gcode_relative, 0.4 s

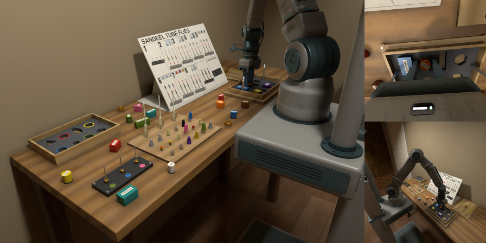R 377 -316 32, 0 0 -100, -2 -100 0, 36. Base. Camera -131 835 480, 54 -71 -46, -80 -60 -3

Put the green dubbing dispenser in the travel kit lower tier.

G91 G1 X5.4 Y8.9 Z39.8 A0.0 B0.0 C1.2 S36.5
